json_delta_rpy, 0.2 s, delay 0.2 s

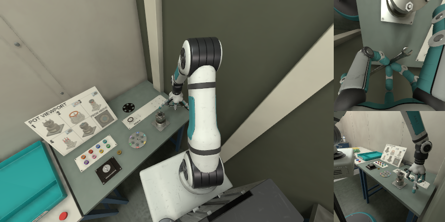R 549 -149 123, 2 0 -100, 89 -46 2, 8, tips 0 -13 131, 111 -36 130, 7 10 133, -7 9 132, -112 -37 130. Camera 11 156 885, 55 -24 -80, -40 -92 0

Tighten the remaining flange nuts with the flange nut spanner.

{"arm": {"position": {"x": -9.2, "y": 18.6, "z": 11.5}, "rotation": {"roll": 0.2, "pitch": -0.4, "yaw": 15.0}, "grip": 0.03}}
